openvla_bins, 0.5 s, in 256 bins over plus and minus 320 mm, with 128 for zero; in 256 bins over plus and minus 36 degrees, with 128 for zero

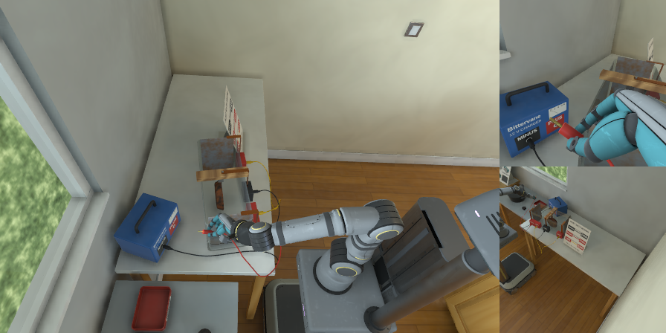R -124 208 908, -68 56 47, -19 -75 63, 0, tips 13 33 104, 13 53 106, 5 38 53. Base. Camera 1906, 7 -65 -76

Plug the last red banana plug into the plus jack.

129 128 128 128 128 128 0 128 128 128 128 128 128 128 128 128 134 129 128
